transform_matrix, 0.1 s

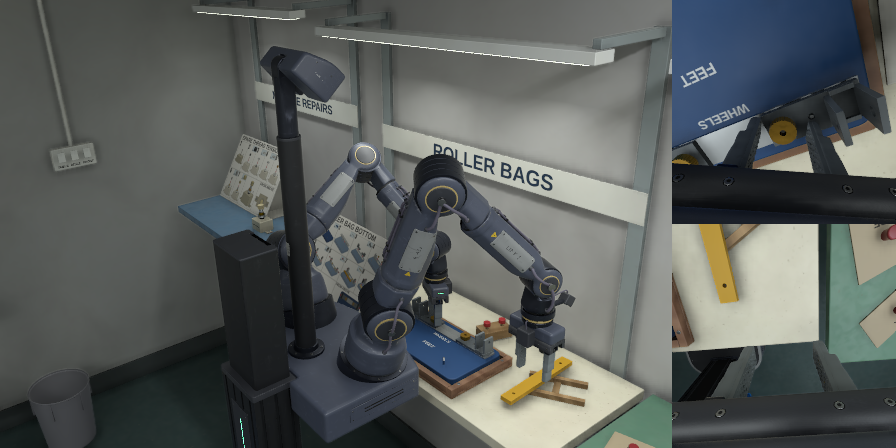R 293 -419 182, 0 0 -100, 0 -100 0, 58. L 412 17 65, 0 0 -100, 46 89 0, 46. Base. Camera -690 -1156 1030, 51 77 -38, 82 -57 -6
right matrix: 1.000 0.001 0.004 0.293 0.001 -1.000 0.002 -0.419 0.004 -0.002 -1.000 0.182; gripper: 0.058
left matrix: -0.887 0.462 0.002 0.412 0.462 0.887 -0.001 0.017 -0.002 0.000 -1.000 0.065; gripper: 0.046
base: 0.000 0.000 0.000

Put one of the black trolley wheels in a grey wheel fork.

left matrix: -0.887 0.461 0.002 0.412 0.461 0.887 -0.001 0.016 -0.002 0.000 -1.000 0.071
